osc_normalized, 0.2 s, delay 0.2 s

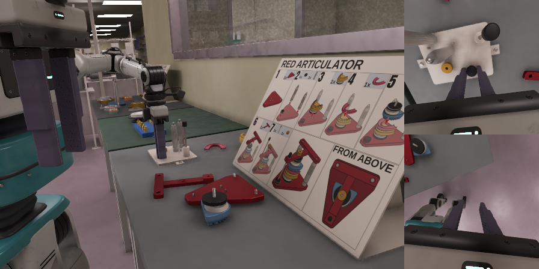R 345 -275 1138, 0 0 -100, -3 -100 0, 43. L 302 340 927, 0 0 -100, 42 -91 0, 28. Base. Camera 557 -610 1238, -11 96 -25, 99 10 -7

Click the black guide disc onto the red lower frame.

[0.000, 0.000, 0.000, 0.000, 0.000, 0.000, 0.33, 0.027, -0.056, 0.072, 0.001, 0.003, 0.007, 0.70, 0.000, 0.000, 0.000]
